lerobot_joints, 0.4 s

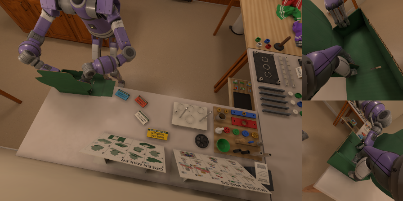R joints 66 37 -31 99 79 -83 -59, 507 -125 884, 19 5 -98, -4 100 4, 13, tips 15 34 122, 21 62 124, 4 62 125, -13 63 122. L joints 81 36 -59 97 67 -73 -22, 520 90 844, 2 20 -98, -34 92 18, 22, tips 15 -40 123, 21 -52 121, 7 -100 123, -12 -72 122. Torso joints 406. Base. Camera 987 593 1826, -42 -2 -91, -16 99 5
{"right_j1.pos": 66.1, "right_j2.pos": 36.7, "right_j3.pos": -30.9, "right_j4.pos": 99.3, "right_j5.pos": 79.4, "right_j6.pos": -82.9, "right_j7.pos": -59.0, "right_grip.pos": 14, "right_thumb_x.pos": 14.7, "right_thumb_y.pos": 33.8, "right_thumb_z.pos": 122.3, "right_index_x.pos": 21.0, "right_index_y.pos": 61.8, "right_index_z.pos": 124.2, "right_middle_x.pos": 4.2, "right_middle_y.pos": 62.5, "right_middle_z.pos": 125.2, "right_ring_x.pos": -12.8, "right_ring_y.pos": 63.0, "right_ring_z.pos": 121.6, "left_j1.pos": 81.3, "left_j2.pos": 36.2, "left_j3.pos": -59.1, "left_j4.pos": 96.7, "left_j5.pos": 67.1, "left_j6.pos": -72.8, "left_j7.pos": -22.2, "left_grip.pos": 22, "left_thumb_x.pos": 15.3, "left_thumb_y.pos": -40.0, "left_thumb_z.pos": 123.1, "left_index_x.pos": 21.1, "left_index_y.pos": -52.5, "left_index_z.pos": 120.6, "left_middle_x.pos": 7.4, "left_middle_y.pos": -100.5, "left_middle_z.pos": 122.7, "left_ring_x.pos": -12.5, "left_ring_y.pos": -71.7, "left_ring_z.pos": 121.6, "t1.pos": 406.1, "forward.pos": 0.0, "left.pos": 0.0, "turn_left.pos": 0.0}

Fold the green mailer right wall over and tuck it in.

{"right_j1.pos": 73.7, "right_j2.pos": 36.7, "right_j3.pos": -31.2, "right_j4.pos": 94.2, "right_j5.pos": 84.3, "right_j6.pos": -92.8, "right_j7.pos": -54.6, "right_grip.pos": 56, "right_thumb_x.pos": 14.7, "right_thumb_y.pos": 15.8, "right_thumb_z.pos": 123.8, "right_index_x.pos": 21.0, "right_index_y.pos": 83.9, "right_index_z.pos": 125.3, "right_middle_x.pos": 4.1, "right_middle_y.pos": 84.2, "right_middle_z.pos": 124.0, "right_ring_x.pos": -12.8, "right_ring_y.pos": 81.6, "right_ring_z.pos": 121.7, "left_j1.pos": 81.5, "left_j2.pos": 35.1, "left_j3.pos": -60.5, "left_j4.pos": 94.5, "left_j5.pos": 66.8, "left_j6.pos": -74.1, "left_j7.pos": -23.1, "left_grip.pos": 6, "left_thumb_x.pos": 18.5, "left_thumb_y.pos": -55.7, "left_thumb_z.pos": 117.0, "left_index_x.pos": 20.0, "left_index_y.pos": -41.0, "left_index_z.pos": 114.3, "left_middle_x.pos": -1.0, "left_middle_y.pos": -92.3, "left_middle_z.pos": 127.9, "left_ring_x.pos": -12.5, "left_ring_y.pos": -71.7, "left_ring_z.pos": 121.6, "t1.pos": 405.7, "forward.pos": -0.1, "left.pos": -0.2, "turn_left.pos": 0.0}
